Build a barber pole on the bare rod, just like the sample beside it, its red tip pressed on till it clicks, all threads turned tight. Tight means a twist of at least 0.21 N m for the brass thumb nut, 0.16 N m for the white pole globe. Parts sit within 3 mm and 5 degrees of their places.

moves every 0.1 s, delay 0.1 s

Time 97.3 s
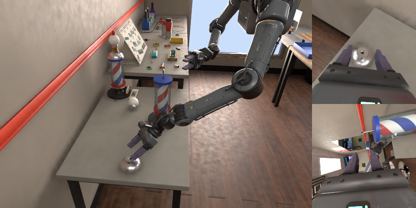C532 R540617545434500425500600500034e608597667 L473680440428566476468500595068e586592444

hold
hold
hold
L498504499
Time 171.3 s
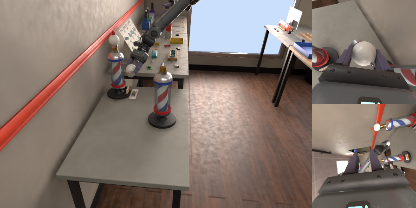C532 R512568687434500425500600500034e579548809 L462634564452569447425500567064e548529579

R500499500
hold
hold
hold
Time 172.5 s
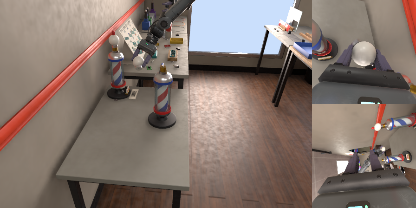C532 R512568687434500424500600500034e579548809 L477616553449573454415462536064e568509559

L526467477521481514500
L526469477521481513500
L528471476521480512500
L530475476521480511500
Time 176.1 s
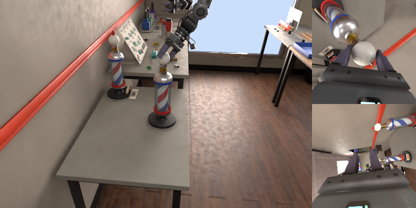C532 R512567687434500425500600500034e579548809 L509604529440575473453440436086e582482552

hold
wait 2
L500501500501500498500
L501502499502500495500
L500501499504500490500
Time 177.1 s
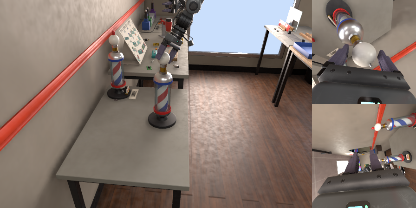C532 R512568687434500425500600500034e579548809 L509604529458589481442457431088e581481552

L501500501507500485500
L502501501507500484500
L502500500506500484500
L502500501506500485500
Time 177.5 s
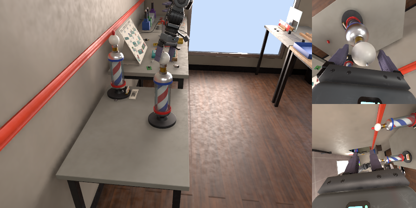C532 R512567687434500425500600500034e579548809 L510604529480597491434479428088e577488553

L502500501506500486500
L502501501505500489500
L501500501503500492500
hold
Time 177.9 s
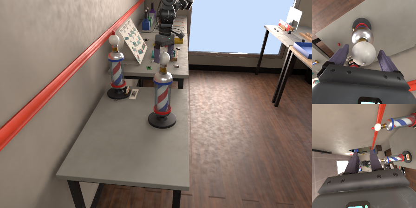C532 R512567687434500425500600500034e579548809 L510604530498600499432498427088e570497555

L500500500
hold
hold
L500500500501479500487
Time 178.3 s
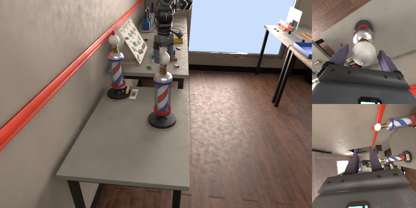C532 R512567687434500425500600500034e579548809 L510604530500600499432499427088e569498555

L501500500501458500500
L500500500500452500500
L500500500500452500500
L500500500500452500500
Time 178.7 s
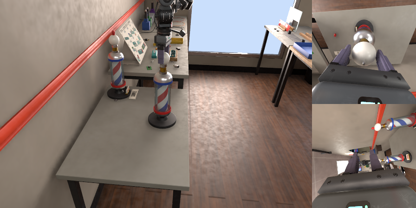C532 R512567687434500425500600500034e579548809 L510604530500600500485500401075e569498556

L500500500500452500500
L500500500500452500500
L500500500500452500500
L500500500500452500500
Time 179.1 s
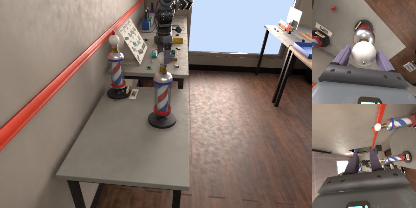C532 R512567687434500425500600500034e579548809 L510604530500600500555500417075e570500556

L500500500500452500487
L500500500500451500500
L500501500500458500500
L500500500500495500500
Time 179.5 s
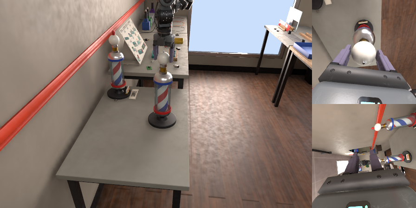C532 R512567687434500425500600500034e579548809 L510604530500600500597500475072e570501556

L500500500500534500500
L500500500500550500500
L500500500500553500497
L501500500500553500500
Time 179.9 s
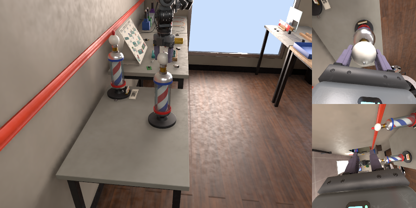C532 R512567687434500425500600500034e579548809 L510604530500600500575500434065e570500556

L501500500500553500500
L500500500500553500500
L500500500500553500500
L501500500500553500500
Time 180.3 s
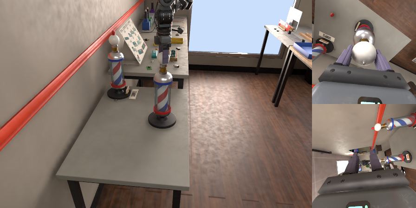C532 R512567687434500425500600500034e579548809 L510604530500600500503500400065e570499556

L501500500500553500500
L501500500500553499500
L501500500500553500500
L500500500500553500500
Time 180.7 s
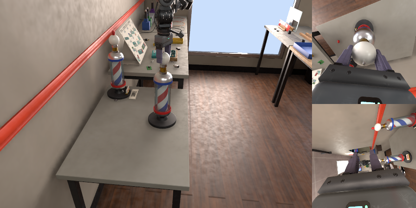C532 R512567687434500425500600500034e579548809 L510604530500600500429500429065e569498556

L500500500500553500500
L501500500500553500500
L501500500500553500500
L500500500500553500500
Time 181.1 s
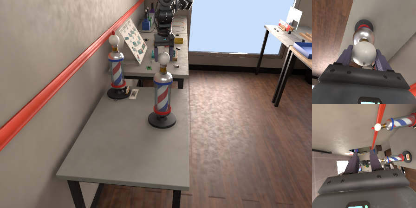C532 R512567687434500425500600500034e579548809 L510605530500600500400500503065e569498556

L500500500500553500500
L500500500500552500500
L501500500500553500500
L501500500500553500500
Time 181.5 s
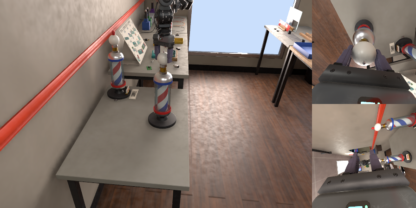C532 R512567687434500425500600500034e579548809 L510605530500600500433500574065e568497556

L500500500500553500500
L500500500500553500500e498495500
L500500500500553500500
L500500500500553500500
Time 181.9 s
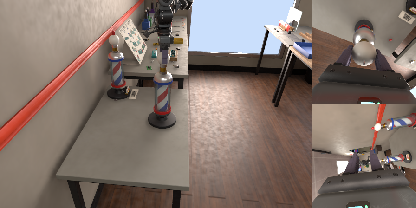C532 R512567687434500425500600500034e579548809 L510605530500600500508500600065e568496556

L501500500500553500510
L501500500500553500500
L500500500500549500500
L500500500500530500500
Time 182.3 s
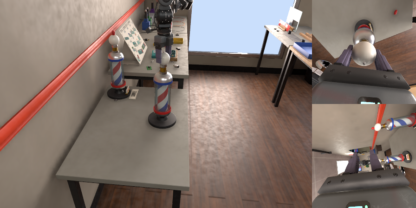C532 R512567687434500425500600500034e579548809 L511605530500600500578500563074e568495555

L500500500500510500500
hold
hold
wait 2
L499500500500478500500
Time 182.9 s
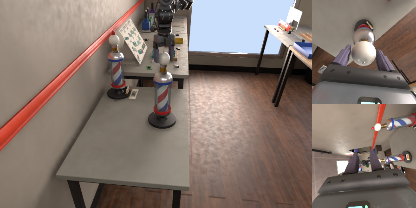C532 R512567687434500425500600500034e579548809 L511605530500600500587500549075e568495555

L499500500500455500500
L500500500500448500500
L501500500500448500500
L500500500500447500500
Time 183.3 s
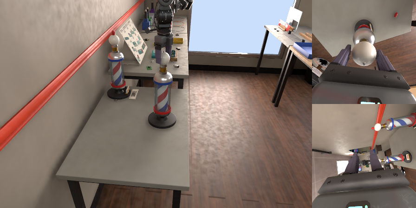C532 R512567687434500425500600500034e579548809 L510605530500600500541500591075e568496556

L500500500500448500500
L500500500500448500500
L500500500500447500500
L500500500500447500500
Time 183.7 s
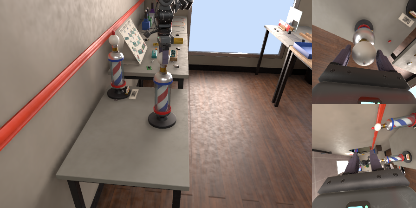C532 R512567687434500425500600500034e579548809 L510605530500600500463500593075e568497556

L500500500500448500500
L500500500500448500500
L500500500500448500500
L500500500500447500500
